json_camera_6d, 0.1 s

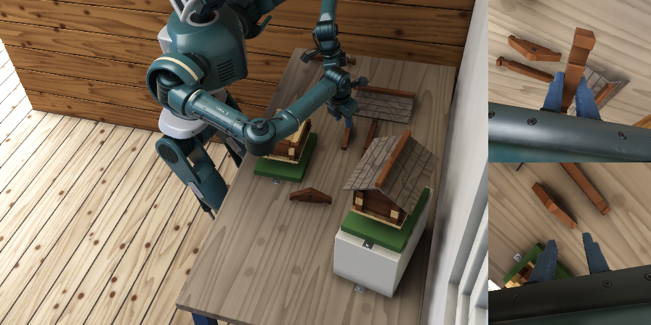R 318 -134 1809, 23 52 82, 63 56 -53, 36. L 314 -265 1903, 28 70 66, 18 -71 68, 17. Base. Camera 1359, -8 -70 -71
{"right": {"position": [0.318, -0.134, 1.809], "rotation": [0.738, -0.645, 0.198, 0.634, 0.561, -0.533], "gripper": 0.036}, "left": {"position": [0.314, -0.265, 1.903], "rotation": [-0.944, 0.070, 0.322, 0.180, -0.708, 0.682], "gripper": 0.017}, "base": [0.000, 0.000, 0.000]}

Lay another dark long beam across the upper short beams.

{"right": {"position": [0.350, -0.134, 1.824], "rotation": [0.625, -0.742, 0.243, 0.742, 0.466, -0.482], "gripper": 0.036}, "left": {"position": [0.267, -0.246, 1.882], "rotation": [-0.935, 0.040, 0.351, 0.223, -0.705, 0.674], "gripper": 0.000}, "base": [0.000, 0.000, 0.000]}
